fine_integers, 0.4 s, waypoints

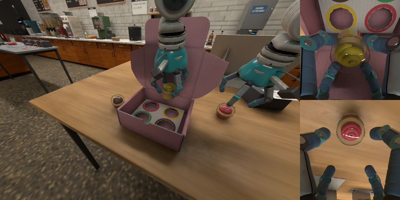R 470 -257 964, 25 1 -97, 69 70 19, 75, tips 0 -44 123, 44 0 123, 0 44 123, -44 0 123. L 460 -29 995, 22 -9 -97, -37 91 -17, 51, tips 0 33 123, 32 0 122, 0 -32 123, -32 0 123. Base. Head 5 36. Camera 164 8 1151, 81 7 -58, 9 -100 0
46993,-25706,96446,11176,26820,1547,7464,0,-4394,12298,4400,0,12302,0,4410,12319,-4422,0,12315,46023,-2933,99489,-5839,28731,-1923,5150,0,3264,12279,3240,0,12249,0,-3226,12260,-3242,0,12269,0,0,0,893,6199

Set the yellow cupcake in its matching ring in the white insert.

46973,-25710,96445,11176,26822,1555,7414,0,-4410,12311,4386,0,12307,0,4426,12324,-4417,0,12320,45697,-4907,99245,-5598,28708,-1988,3664,0,2570,12102,2172,0,11986,0,-2179,12008,-2173,0,12010,0,0,-2,897,6199
